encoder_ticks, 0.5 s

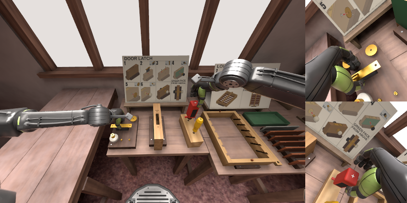R joints 104 60 -93 120 70 -74 60, 478 -214 253, 0 1 -100, 100 8 0, 60, tips 15 9 125, 21 84 126, 4 85 125, -12 85 122, -27 84 111. L joints 88 54 -105 128 41 -72 86, 439 181 106, 0 0 -100, -100 -2 0, 35, tips 15 -22 124, 24 -72 125, 6 -72 125, -10 -40 66, -22 -39 60. Torso joints 421. Base. Head 0 43. Camera 105 0 595, 72 0 -69, 0 -100 0
3235,2727,990,3411,2844,1208,2726,60,15,9,125,21,84,126,4,85,125,-12,85,122,-27,84,111,3047,2665,858,3505,2512,1226,3030,35,15,-22,124,24,-72,125,6,-72,125,-10,-40,66,-22,-39,60,421,0,0,2048,2048,2543

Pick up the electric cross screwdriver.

3174,2732,950,3419,2763,1267,2753,60,15,10,124,21,84,126,4,84,125,-12,85,122,-28,88,109,3014,2659,822,3468,2452,1263,3049,34,15,-24,124,24,-70,125,6,-69,125,-10,-40,66,-21,-39,60,419,0,0,2048,2049,2543
